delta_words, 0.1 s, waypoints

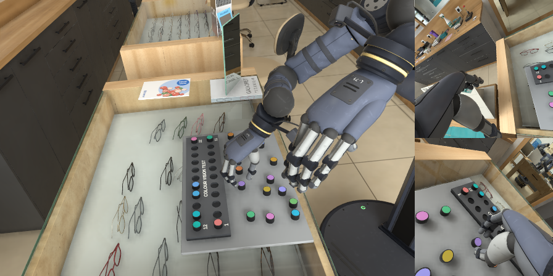R 39 591 589, -2 100 -1, -93 -2 -36, 27, tips 15 26 125, 23 68 125, 6 68 126, -10 40 66, -21 39 60. L 142 319 348, 0 100 0, 89 0 46, 96, tips 15 12 123, 21 -106 124, 4 -106 125, -13 -107 122, -28 -104 102. Base. Camera 1435, -5 61 79, 100 9 0

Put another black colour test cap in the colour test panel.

R down 16 tipaway 0 close 12t500506500i500496500m500494500r500500500l500501499 L right 0 B500500500
